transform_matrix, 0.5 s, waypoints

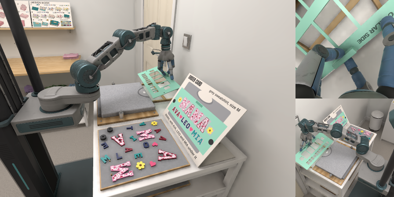R 728 162 144, 10 -1 -99, 99 -1 10, 6, tips 0 -13 157, 97 0 156, 0 11 155, -98 0 156. Base. Camera 307 -775 507, 26 83 -49, 96 -28 2
matrix: 0.006 0.995 0.103 0.728 1.000 -0.005 -0.009 0.162 -0.008 0.103 -0.995 0.144; gripper: 0.006; thumb: 0.000 -0.013 0.157; index: 0.097 0.000 0.156; middle: 0.000 0.011 0.155; ring: -0.098 0.000 0.156
base: 0.000 0.000 0.000

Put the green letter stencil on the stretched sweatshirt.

matrix: -0.012 0.991 -0.132 0.554 1.000 0.011 -0.012 0.114 -0.011 -0.132 -0.991 0.117; gripper: 0.000; thumb: 0.000 0.009 0.143; middle: 0.000 -0.011 0.142
